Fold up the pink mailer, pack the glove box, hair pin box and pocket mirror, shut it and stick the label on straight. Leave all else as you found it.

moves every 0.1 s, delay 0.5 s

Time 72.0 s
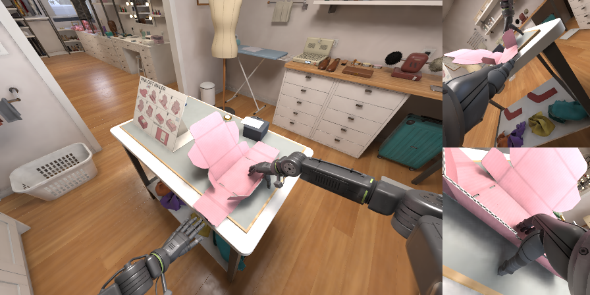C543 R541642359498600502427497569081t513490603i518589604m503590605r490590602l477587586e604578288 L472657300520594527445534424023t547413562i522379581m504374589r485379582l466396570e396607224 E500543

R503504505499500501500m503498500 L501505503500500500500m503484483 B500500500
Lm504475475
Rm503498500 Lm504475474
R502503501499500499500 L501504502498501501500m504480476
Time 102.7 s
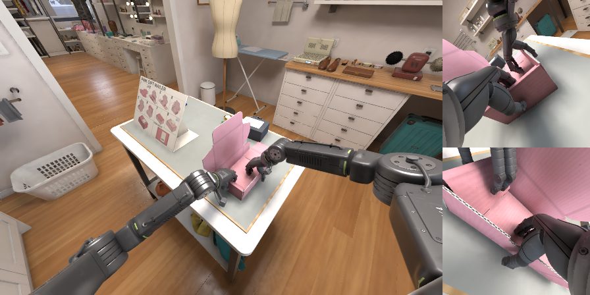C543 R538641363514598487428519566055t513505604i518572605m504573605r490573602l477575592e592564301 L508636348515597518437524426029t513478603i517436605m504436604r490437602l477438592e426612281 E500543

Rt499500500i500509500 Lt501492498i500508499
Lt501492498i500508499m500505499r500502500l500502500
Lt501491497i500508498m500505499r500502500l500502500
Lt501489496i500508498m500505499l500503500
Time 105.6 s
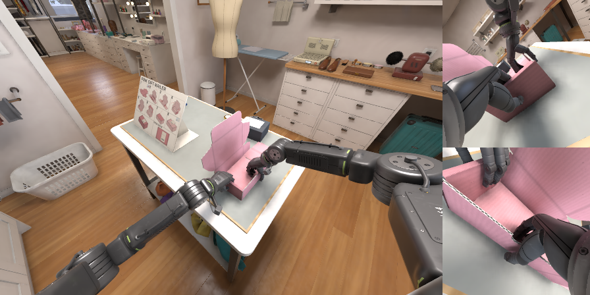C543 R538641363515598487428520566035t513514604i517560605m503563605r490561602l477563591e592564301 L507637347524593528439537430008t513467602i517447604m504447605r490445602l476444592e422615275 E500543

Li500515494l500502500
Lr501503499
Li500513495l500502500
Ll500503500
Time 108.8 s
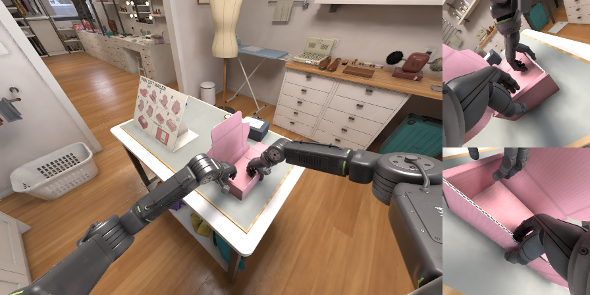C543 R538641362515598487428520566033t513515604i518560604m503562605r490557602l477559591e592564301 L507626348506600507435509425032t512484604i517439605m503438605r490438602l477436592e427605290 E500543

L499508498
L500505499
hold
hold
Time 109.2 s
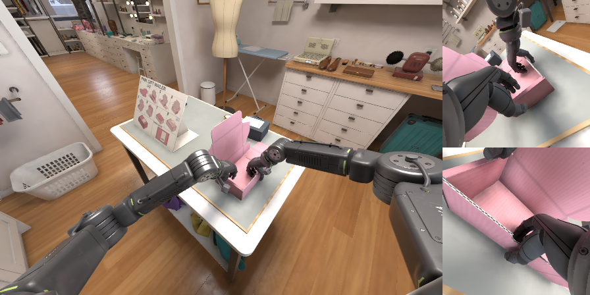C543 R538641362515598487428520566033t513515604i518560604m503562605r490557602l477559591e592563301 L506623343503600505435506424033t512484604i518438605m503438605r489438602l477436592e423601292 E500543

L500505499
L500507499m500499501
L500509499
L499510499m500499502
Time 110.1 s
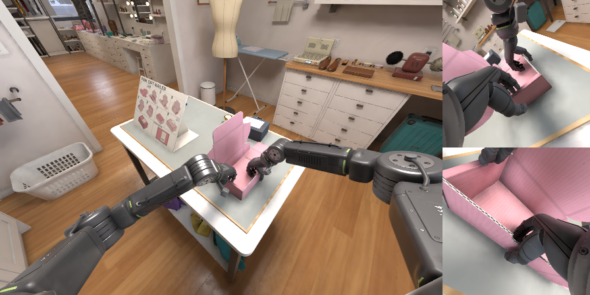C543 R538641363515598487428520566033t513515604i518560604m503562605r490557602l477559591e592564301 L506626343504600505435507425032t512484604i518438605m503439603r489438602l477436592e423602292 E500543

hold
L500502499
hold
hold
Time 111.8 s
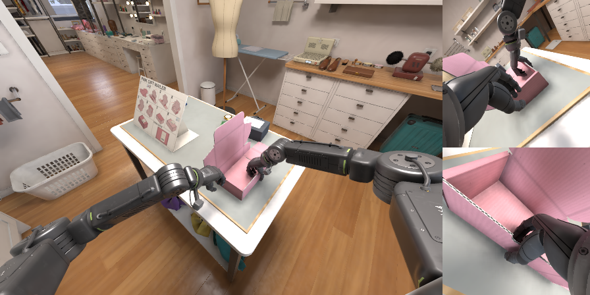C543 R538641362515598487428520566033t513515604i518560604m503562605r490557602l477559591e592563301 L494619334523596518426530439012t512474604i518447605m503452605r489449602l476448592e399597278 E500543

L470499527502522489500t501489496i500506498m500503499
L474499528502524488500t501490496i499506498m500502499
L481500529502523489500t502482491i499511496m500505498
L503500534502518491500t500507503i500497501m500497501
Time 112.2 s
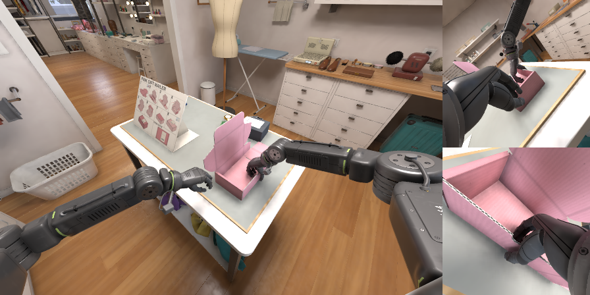C543 R538641362515598487428520566033t513515604i518560604m503561605r490557602l477559591e592563301 L484619335539591515418542460004t513469604i518451605m503453605r489452602l477450592e389586275 E500543

L523500536t500509504i500498501m500496502
L528501528501506498500
hold
L509500505
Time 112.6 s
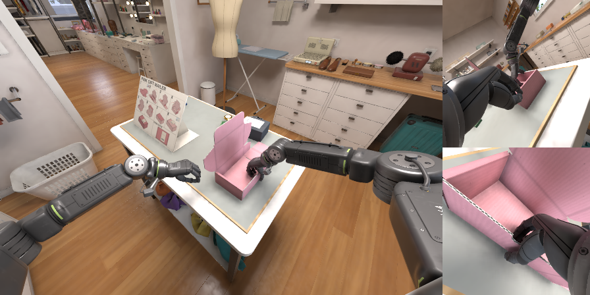C543 R538641362515598487428520566033t513515604i518560604m503561605r490557602l477559591e592563301 L475619344552585505417552481000t513461601i517454604m503456604r489452602l477450592e394590279 E500543

hold
hold
hold
hold
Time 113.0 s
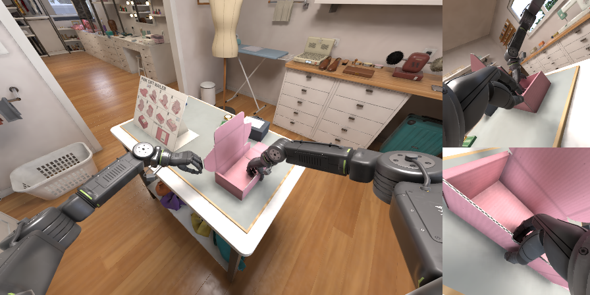C543 R538641362514598487428520566033t513515604i518560604m504561605r490557602l477559591e592563301 L480619353558581498419558493003t513468605i517452605m503453605r489452602l477450592e406593289 E500543

hold
L501500500
hold
hold
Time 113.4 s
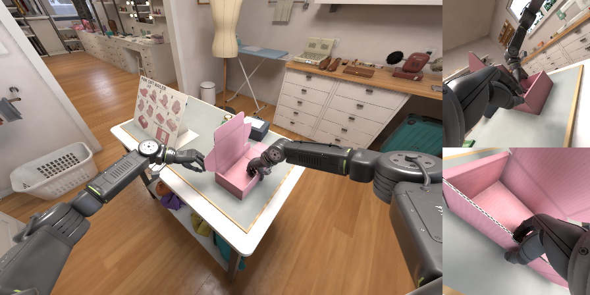C543 R538641362515598487428520566033t513515604i518560604m503561605r490557602l477559591e592563301 L481619354558582499418557493004t513469605i517452605m503453606r489452602l477450592e406593289 E500543

L501500499
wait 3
L506499493500498500500
L512499487500495500500
L516499484499490500500
L517499484499486501500
L517499486499481501500e481497485
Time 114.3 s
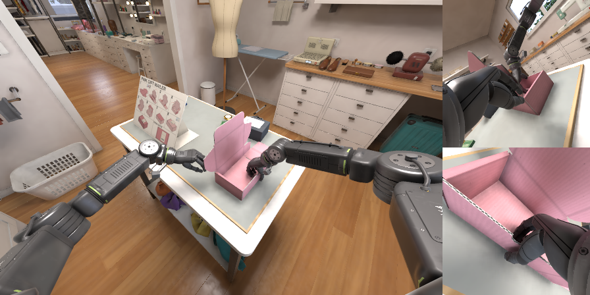C543 R538641362515598487428520566033t513515604i518560604m503561605r490557602l477559591e592563301 L481619354558582499418557493004t513469605i517452605m503453606r489452602l477450592e406593289 E500543

L519498487499478501500
L520498489499476501500i501499501
L521498491499475501500i501498501
L522496493499477501500i501497501
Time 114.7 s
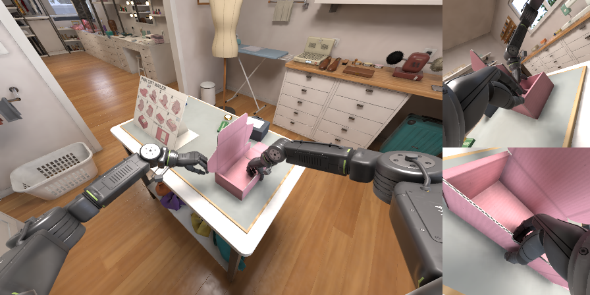C543 R538641362515598487428520566033t513515604i518560604m503561605r490557602l477559591e592563301 L485619350557582503419557486003t513469605i517453605m503453606r489452602l477450592e403594285 E500543

L522495494499479500500i500496501
L523493497498480501500
L522494501498478502500i500495502m500499500
L522496507498475502500i500496501
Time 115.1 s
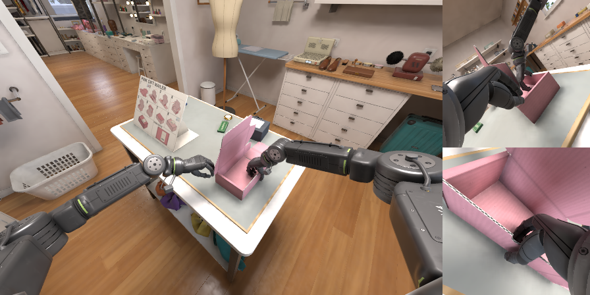C543 R538641362515598487428520566033t513515604i518560604m503561605r490557602l477559591e593563301 L491619348552584516424554464002t513469605i518455605m503453606r489452602l477450592e397590283 E500543

L520497511498473502500i500498500m500496501
L519498515498472502500i500501499
L518499517498472502500i500502499m500495501
L516500520498473502500
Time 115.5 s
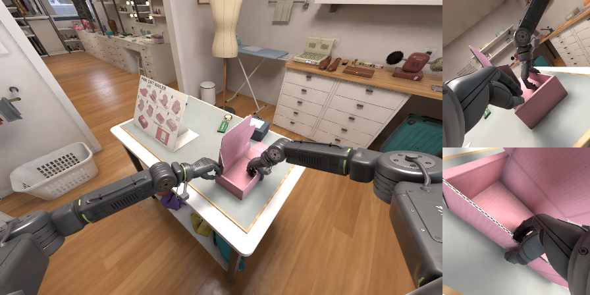C543 R538641362515598487428520566033t513515604i518560604m503561605r490557602l477559591e593563301 L498618346546585525432552448003t513469605i518452606m503455604r489452602l477450592e400594282 E500543

L514502522498473502500m500499500
L510502523498474502500m500501500r500497501
L506502523498474502500
L503502522498474502500r500496501
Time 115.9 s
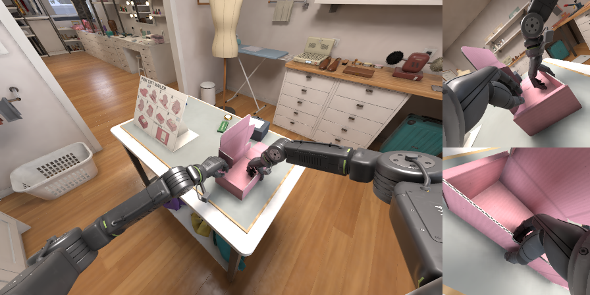C543 R538641363515598487428520566033t513515604i518560604m503562605r490557602l477559591e593563301 L504617350536586535449550430004t513469605i518451605m503452605r490454601l477450592e415608279 E500543

L500503520498473502500m500501500l500499500
L498503518498474502500
L497503516497474502500
L494503515498476502500
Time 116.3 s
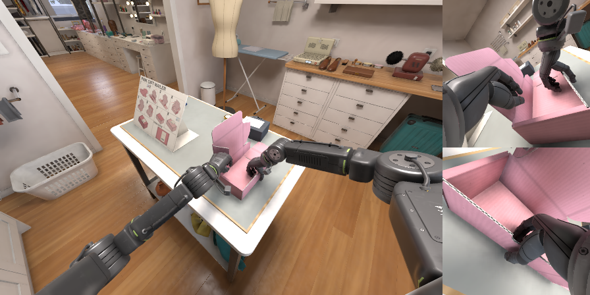C543 R538641362515598487428520566033t513515604i518560604m503562605r490557602l477559591e592563301 L507616357524587543470549418004t513469605i518452605m503451605r490453602l477451592e431615279 E500543

L491503514498480501500l499498500
L490502511499486501500
hold
Lr499499501
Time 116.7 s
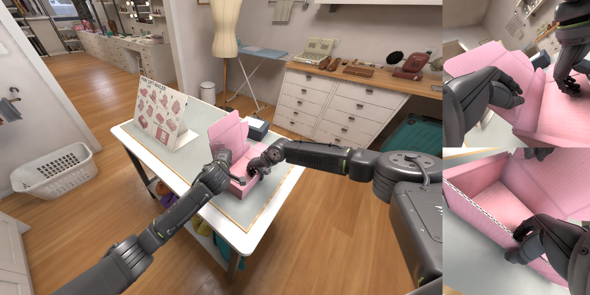C543 R538641362514598487428520566033t513515604i518560604m503562605r490557602l477559591e592563301 L507617364511588546494547412004t513469605i518452605m503452605r490451602l478451592e444616279 E500543

Ll498499501
hold
L498501501r498497501
L499501500500502500500l498499500
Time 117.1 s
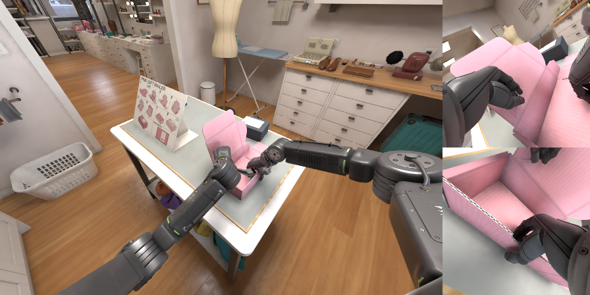C543 R537641362514598487428520566033t513515604i518561604m504562605r490557602l477559591e592563301 L504617367501589546510546412004t513469605i518452605m503452605r490452602l478450591e451615281 E500543

L503500494500508499500
L507499488500515499500l498499500
L508499483500520499500r499496501e475503495
L508499480501522499500e470502495
L505499477501523498500r500499501
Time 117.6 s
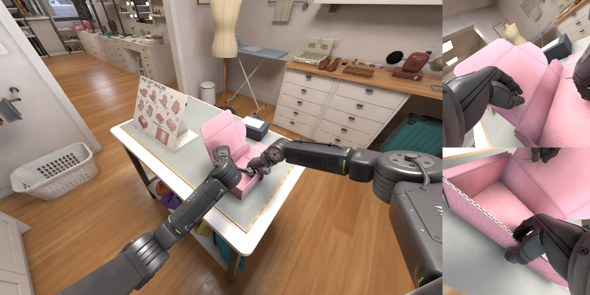C543 R537641362514598487428520566033t513515604i518561604m504562605r490557602l477559591e592563301 L504617368500589546510546412004t513469605i518452605m503452605r489453602l478450592e451615281 E500543

L502498475501524498500l501500500
L497498473501524498500r501500500
L491497470501524499500l501501500
L485497464500523499500r501500499
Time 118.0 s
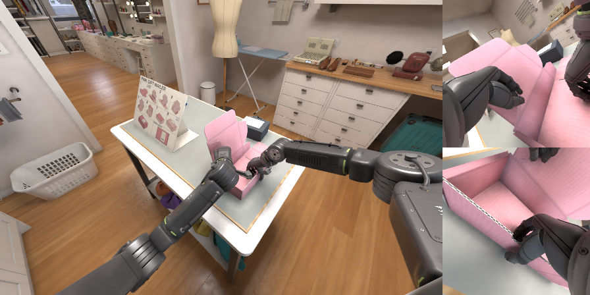C543 R538641362514598487428520566033t513515604i518560604m503561605r490557602l477559591e592563301 L506617364507589546498546411004t513469605i518452605m503452605r488451602l476450592e445616279 E500543

L478496459500522500500
L473494453499517503500r500501500
L469493449498512505500
L468492446498508507500r500501500
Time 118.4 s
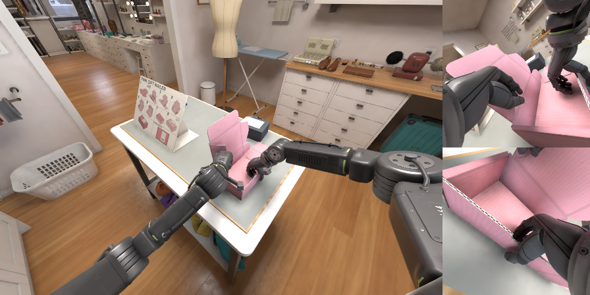C543 R538641362514598487428520566033t513515604i518560604m503561605r490557602l477559591e592564301 L507616357520588544477548415004t513469605i518452605m503452605r489451603l477450592e433617277 E500543

L469493448497505508500e458486479
L478495463e470489486
L488497479
hold
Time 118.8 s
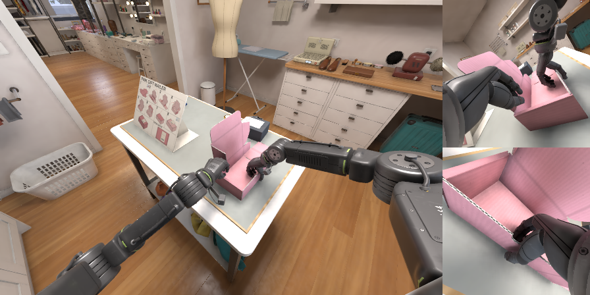C543 R538641362514598487428520566033t513515604i518560604m503561605r490557602l477559591e592564301 L501615344528588539459548422004t513469605i518452605m503452605r489451602l477450592e417614271 E500543

L499500496
hold
L499500499500501500500
R502501497501498502500t500507499i500499500m500499500 L487499497498503502500
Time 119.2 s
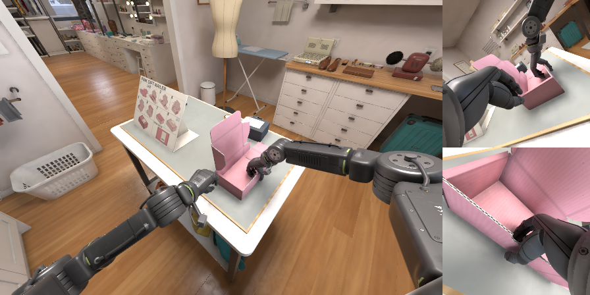C543 R538641363515598487428520566033t513515604i518560604m503561605r490557602l477559591e592564301 L492613330523590537452544424004t513469605i518452605m503452605r489452602l477450592e406611266 E500543

R504497496504494506500 L467499493495505504500
R506493494506490509500t500507499i500498500m500498500r500499500l500499500 L448498489492508507500
R506488494508488511500t500505499i500497500m500498500l500498500 L437497486490509508500
R506485494509487513500t500496501i500501501m500501501r500504500l500504500 L433496484489510508500
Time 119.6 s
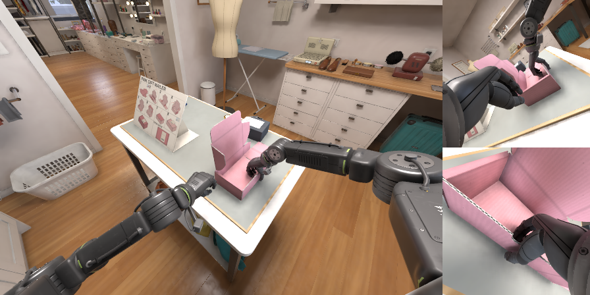C543 R538641362514598487428520566033t513515604i518560604m503561605r490557602l477559591e592564301 L491613328523591536451543424004t513469605i518452605m503452605r489452602l477450592e405611266 E500543

R507486494509487513500t500495501 L432496484489510508500
R507486495509487514500 L432497485489510508500
R507487495508488513500i500501500 L432497486489510509500
R506489496507490511500 L445497489491507507500
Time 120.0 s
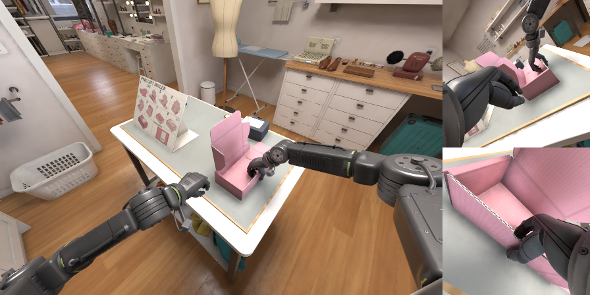C543 R539640361509599491422512562024t513522603i518559604m503560605r490556602l477558591e597565297 L480613326521593530445536425004t513469605i518452605m503452605r489452602l477450592e391599262 E500543

L465497492
hold
hold
hold
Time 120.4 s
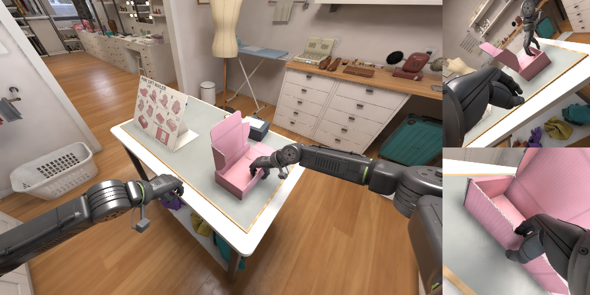C543 R540636360495600502414495550029t513518604i518560605m503561606r490561602l477562591e603568291 L459612321514598517434522428004t513469605i518452605m503452605r489452602l477450592e375574253 E500543

hold
hold
L500499499
hold
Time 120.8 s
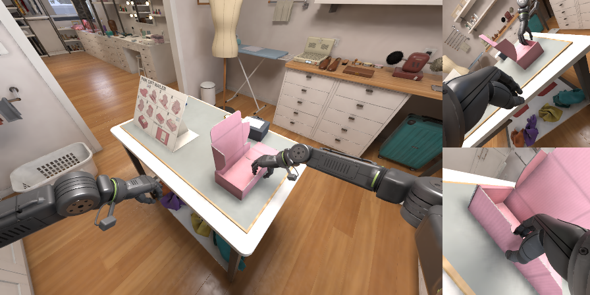C543 R541634360488599506411486544030t513518604i518560605m503561606r490561602l477562591e605570289 L448611319510599510430514430004t513469605i518452605m503452605r489452602l477450592e371564249 E500543

L500499498
hold
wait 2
Rm500499499l500499500
Rt500505500i500496500m500494499r500496500l500495500
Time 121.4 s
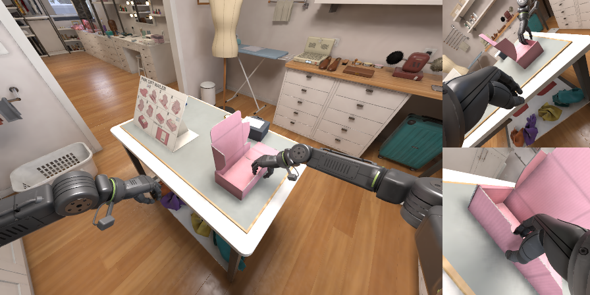C543 R541634360488599506411486544030t513518604i518560605m503561606r490561602l477562591e605570289 L447611319510599510430514430004t513469605i518452605m503452605r489452602l477450592e371563249 E500543

Rm500495500
Ri500495500m500496500r500496500l500495500
Rt500503500i500495500m500496500r500496500l500495500
Rt500503500i500495500m500495500r500496500l500495500
Rt500503500i500495500r500496500l500495500
Rt500503500i500495500m500495500r500496500l500496500
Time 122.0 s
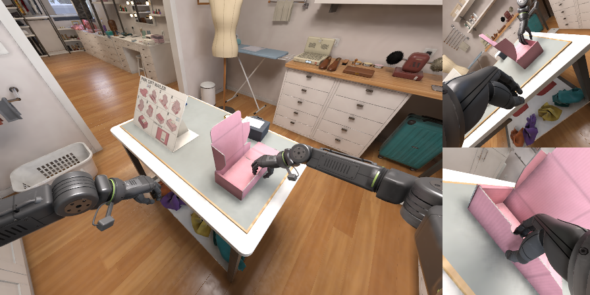C543 R541634360488599506411486544025t513520604i518558605m503558605r490559602l477560591e605570289 L447611319510599510430514430004t513469605i518452605m503452605r489452602l477450592e371563249 E500543

Rt500504500i500495500m500495500r500496500l500496500
Rt500504500m500495500r500496500l500495500
Rt500504500i500500499m500495500r500496500l500495500
Rt500504500i500501500m500495500r500496500l500495500
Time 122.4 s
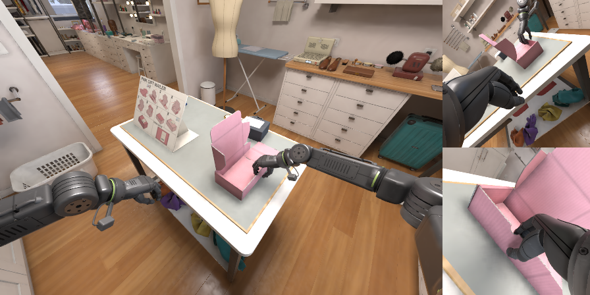C543 R541634360488599506411486544015t513524604i518552605m503552605r490554602l477553591e605570289 L447611319510599510430514430004t513469605i518452605m503452605r489452602l477450592e371563249 E500543

Rt500504500m500496500r500496500
Rt500504500m500499500r500496500
Rt499504500r500496500
Rt500507497i499495498m500497498r500495500l500498500
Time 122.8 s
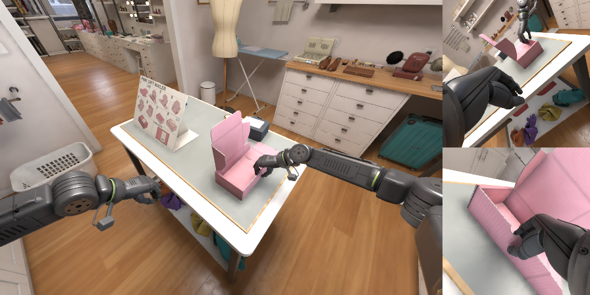C543 R541634360488599506411486544006t513529604i518548606m503546605r490549602l477548592e605570289 L447611319510599510430514430004t513469605i518452605m503452605r489452602l477450592e371563249 E500543

Rt502519491i499488495m501492496
Rt504530482i499483492m501489494
Rt504531481i499483492m501488494r501495498
Rm500488493r501494497
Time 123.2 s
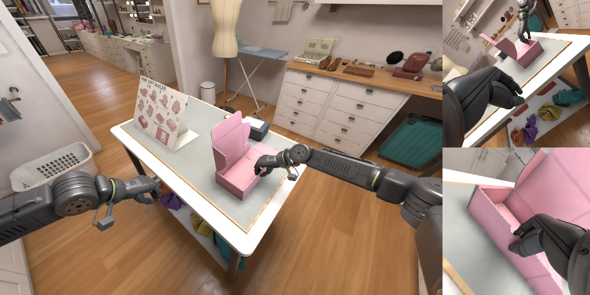C543 R541634360488599506411486544002t513532605i518550606m503544606r490544602l477544592e605570289 L447611319510599510430514430004t513469605i518452605m503452605r489452602l477450592e371563249 E500543

Rt503529482i498483492
R500499498500502500500
R498497495500508500500
R495496492500516500500
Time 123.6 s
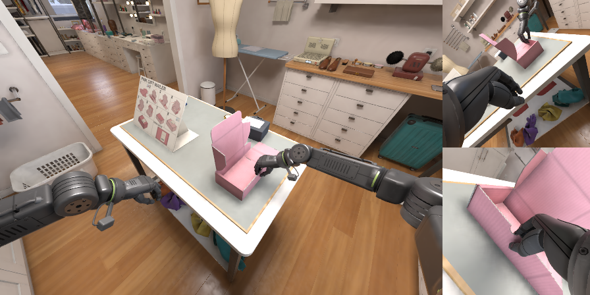C543 R541634360488599506411486544000t514536603i518547605m504543605r489541602l476542592e605570289 L447611319510599510430514430004t513469605i518452605m503452605r489452602l477450592e371563249 E500543

R492496489500521500500
R490497487500524500500e505478501
R488498486500524500500e503485501
R486498487500524501500e502499498
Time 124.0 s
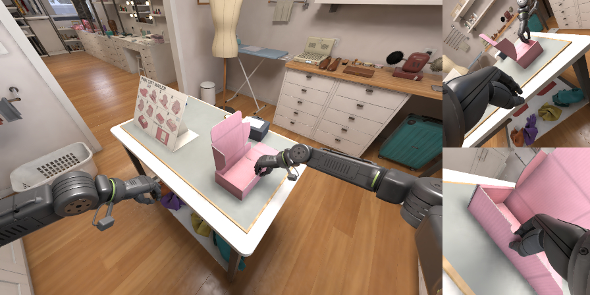C543 R541634360488599506411486544000t514536603i516546604m503543605r489540602l476542592e605570289 L447611319510599510430514430004t513469605i518452605m503452605r489452602l477450592e371563249 E500543

R485498489501524501500t502528483r501496498e500514496
R485498491501525501500e498521496
R486498492501526501500
R486498494501526500500
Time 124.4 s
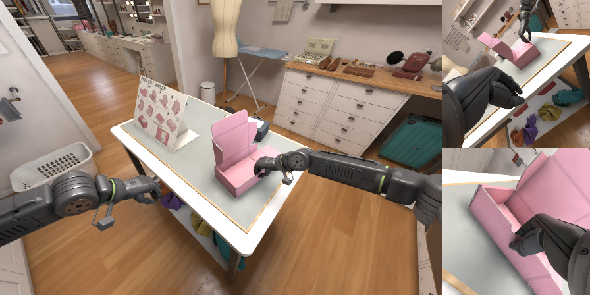C543 R539633357490599508423487563000t514536603i516547605m503543605r489539602l476542592e608564288 L447611319510599510430514430004t513469605i518452605m503452605r489452602l477450592e371563249 E500543

R485498494501525500500
R484499495501525500500
R483499495501525500500
R483499496501525500500
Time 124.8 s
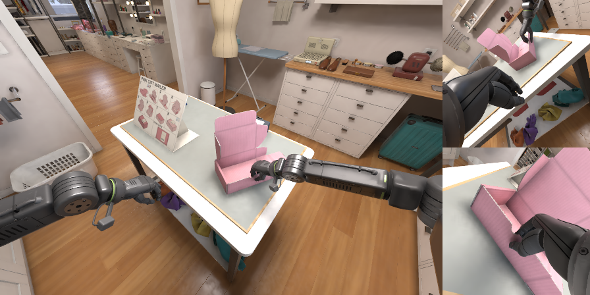C543 R534633353492599510442487580000t514536603i516547605m504543605r489539602l476542592e607569287 L447611319510599510430514430004t513469605i518452605m503452605r489452602l477450592e371563249 E500543

R483499497501525500500
R483499497501525500500
R483499498501525500500e469514517
R480499499500524500500t501528484e465503523
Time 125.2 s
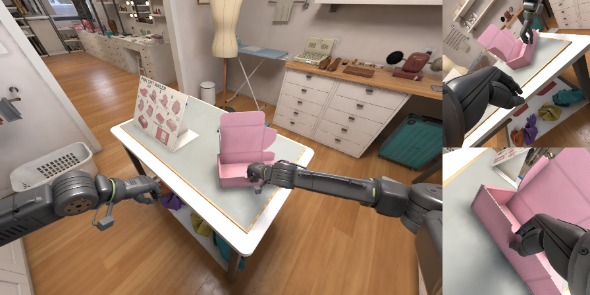C543 R529633352495599512466487593000t514536603i516547605m504543605r489539602l477542592e603576289 L447611319510599510430514430004t513469605i518452605m503452605r489452602l477450592e371563249 E500543

R478500499500523500500e459464540
R480500501500524500500e448433550
R485499504500525499500e442419548
R489498507500526499500e435428537
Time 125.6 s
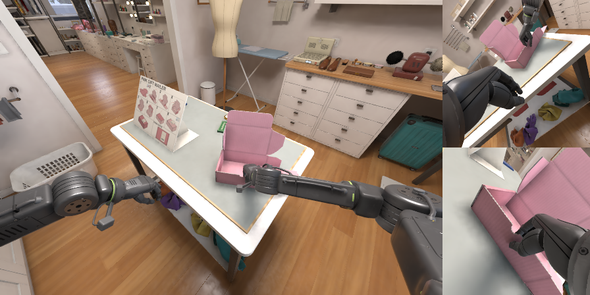C543 R524633351499599514493486599000t514536603i516547605m504543605r489539602l477542592e595581293 L447611319510599510430514430004t513469605i518452605m503452605r489452602l477450592e371563249 E500543

R490499508500526499500e435445525
R489500507500524499500e439462516
R492500505500517499500e458478508
hold
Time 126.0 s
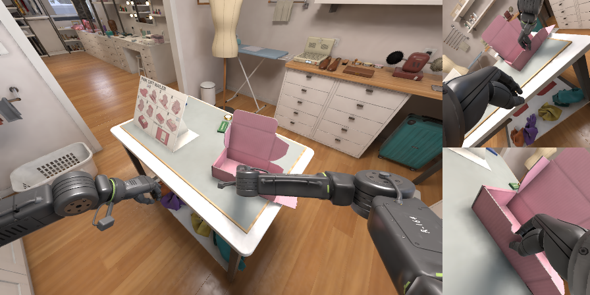C543 R516633351501599513518487597000t514536603i516547605m504543605r489539602l477542592e580567306 L447611319510599510430514430004t513469605i518452605m503452605r489452602l477450592e371563249 E500543

Rt500528484
hold
hold
Rt500526485m501489494
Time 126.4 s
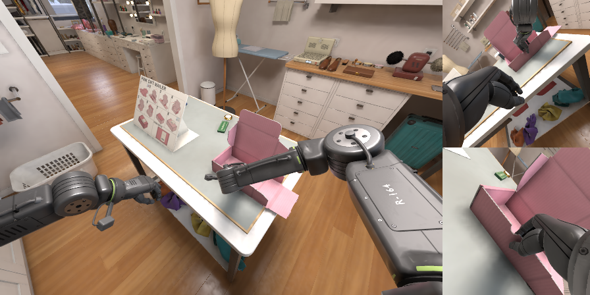C543 R513633353505599513543486589000t514536603i516547605m504543605r489539602l477542592e562553313 L447611319510599510430514430004t513469605i518452605m503452605r489452602l477450592e371563249 E500543

Rt499514494i501492497m500495497r501498499
Rt501500500i500501500m501500500r500501500
Rt500499500m501501500l500501500
Rt500499500i499501500m500502500r500502500l500502500
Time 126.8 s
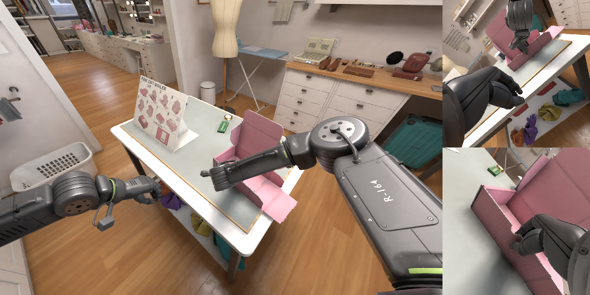C543 R512634354507599512548486587000t513536603i516547605m504543605r489539602l477542592e560552313 L448612319510599510430514430004t513469605i518452605m503452605r489452602l477450592e371563249 E500543

Rt500499500i500502500m500502500r500502500l500503500
Rt500497500i500503500m500503500r500504500l500504500
Rt499490500i500509500m501511500r500514500l500511500
Rt499484500i501514500m500515500r499518500l500515501
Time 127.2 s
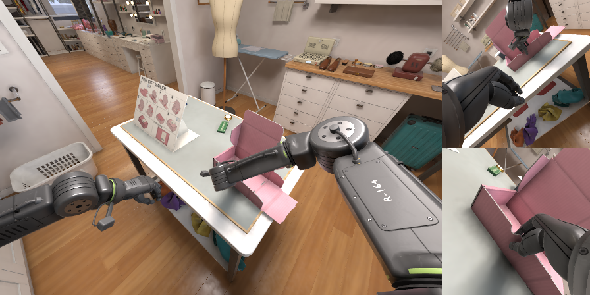C543 R512634354507599512548486587000t514534604i516548605m503544605r489540602l477542592e560552313 L447612319510599510430514430004t513469605i518452605m503452605r489452602l477450592e371563249 E500543

Rt499483501i501516501m500517500r500520500l500518501
Ri501510500l500513500
Rt500494500i501503500m500506500r501507500l501509499
hold
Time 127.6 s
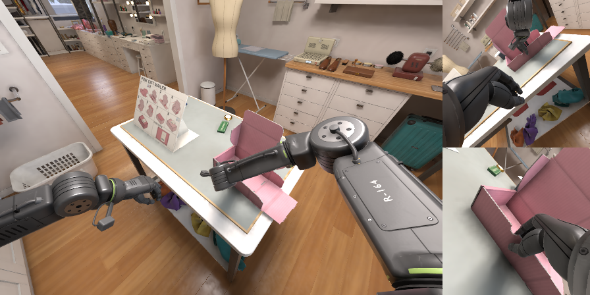C543 R512634354507599512548486587005t514531604i516551605m503547605r489543602l477546592e560552313 L447612319510599510430514430004t513469605i518452605m503452605r489452602l477450592e371563249 E500543

hold
Rr500501500
hold
hold
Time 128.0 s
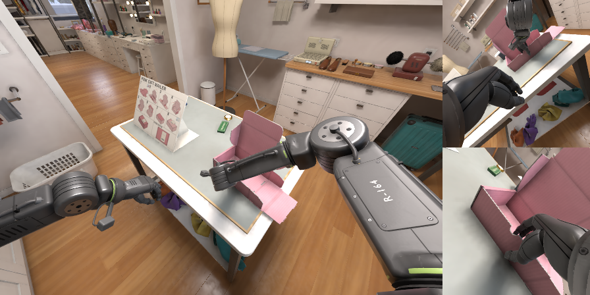C543 R512634354507599512548486587039t512514605i517567605m503565605r489565602l476565592e560552313 L447612319510599510430514430004t513469605i518452605m503452605r489452602l477450592e371563249 E500543

R502486498500499500500
R504466496500497500500e506469498
R510455491500492500500e516456495
R517458484500485500500e527456491
R524470478500480500500e540465487
R527481475500477500500e545474484
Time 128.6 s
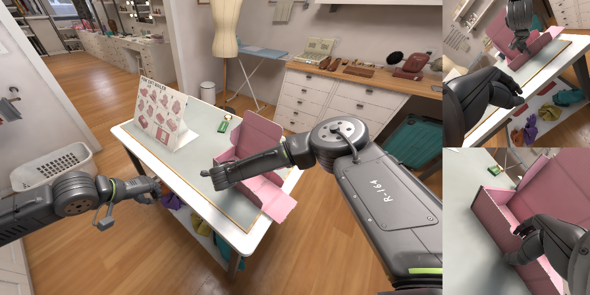C543 R512633354507599512548486587041t513513604i517566605m503566606r490567602l477568592e560552313 L447612319510599510430514430004t513469605i518452605m503452605r489452602l477450592e371563249 E500543

R528489474499475500500e546482482
R527492474499475500500e548485479
R526494475499475500500e549492477
R526494475500475500500e553499473
